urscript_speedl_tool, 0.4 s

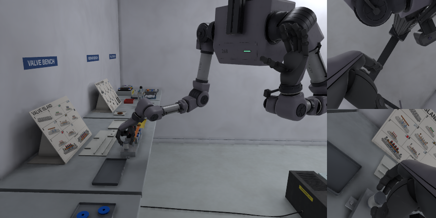R -194 472 1158, 0 100 1, -100 0 2, 34, tips 15 23 124, 23 72 126, 5 71 125, -11 40 66, -27 38 59. L 333 -28 721, -74 -62 -27, -58 78 -22, 96, tips 15 12 123, 26 -105 124, 5 -106 125, -16 -106 122, -40 -102 103. Base. Camera 545, 0 24 97, 100 -1 0

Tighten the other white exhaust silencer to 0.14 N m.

speedl(in_tool([-0.002, 0.000, 0.000, 0.01, 0.00, -2.01]), a=5) # right
rq_move(166) # right
set_thumb([0.000, 0.000, 0.000]) # right
set_index([0.000, 0.000, 0.000]) # right
set_middle([0.000, 0.000, 0.000]) # right
set_ring([0.000, 0.000, 0.000]) # right
set_little([0.000, 0.000, 0.000]) # right
speedl(in_tool([0.000, 0.000, 0.000, 0.00, 0.00, 0.00]), a=5) # left
rq_move(0) # left
set_thumb([0.000, 0.000, 0.000]) # left
set_index([0.000, 0.000, 0.000]) # left
set_middle([0.000, 0.000, 0.000]) # left
set_ring([0.000, 0.000, 0.000]) # left
set_little([0.000, 0.000, 0.000]) # left
set_base([0.000, 0.000, 0.000])
